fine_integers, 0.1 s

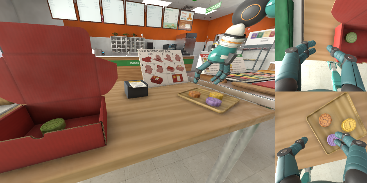R 495 -447 119, 34 -7 -94, -24 -97 -2, 73, tips 0 -46 146, 12 44 147, -12 45 146. L 455 317 142, 31 0 -95, 1 -100 0, 29, tips 0 24 146, 12 -22 146, -12 -22 146. Base. Head -17 22. Camera 197 -27 228, 89 -27 -38, -30 -96 0
49510,-44665,11948,30458,-3704,5488,7345,0,-4595,14557,1151,4439,14667,-1151,4481,14638,45493,31743,14244,31015,159,4954,2890,0,2368,14567,1152,-2239,14643,-1152,-2224,14643,0,0,0,-2998,3849

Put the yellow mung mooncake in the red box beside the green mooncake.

50166,-51377,11751,30250,-4055,5565,7409,0,-4559,14556,1152,4475,14667,-1151,4535,14635,45501,31772,14270,31022,160,4952,2911,0,2304,14571,1152,-2248,14637,-1151,-2233,14638,5,-3,0,-3001,3849
